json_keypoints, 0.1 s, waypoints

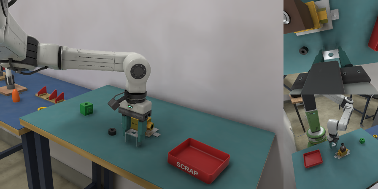R 761 11 39, 0 0 -100, 4 -100 0, 48. Camera 183 -419 460, 76 54 -36, 59 -81 5
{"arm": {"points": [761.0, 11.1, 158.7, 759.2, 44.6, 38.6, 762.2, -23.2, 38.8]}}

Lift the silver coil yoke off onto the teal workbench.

{"arm": {"points": [760.7, 11.1, 152.7, 759.2, 41.7, 32.6, 762.0, -20.1, 32.8]}}
